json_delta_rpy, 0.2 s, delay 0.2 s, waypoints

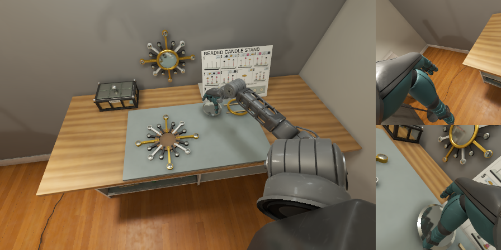R 315 -706 80, 6 2 -100, 85 -52 4, 71, tips 15 -12 123, 15 104 124, 6 44 74, -10 40 66. L 548 119 392, 0 0 -100, -100 0 0, 96, tips 15 12 123, 21 -106 124, 4 -106 125, -13 -107 122. Base. Head -68 54. Camera 188 -68 765, 22 -55 -81, -93 -38 0

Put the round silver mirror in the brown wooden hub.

{"right": {"position": {"x": -13.5, "y": -14.4, "z": -6.4}, "rotation": {"roll": -0.1, "pitch": -0.1, "yaw": -5.9}, "thumb": {"thumb_x": 0.1, "thumb_y": 0.0, "thumb_z": 0.0}, "index": {"index_x": -0.4, "index_y": 1.7, "index_z": -0.5}, "middle": {"middle_x": 0.1, "middle_y": 0.1, "middle_z": -0.8}, "ring": {"ring_x": 0.0, "ring_y": 0.0, "ring_z": 0.1}}, "left": {"position": {"x": 0.3, "y": 0.1, "z": 0.4}}, "base": {"forward": -0.2, "left": 0.0, "turn_left": 0.0}}
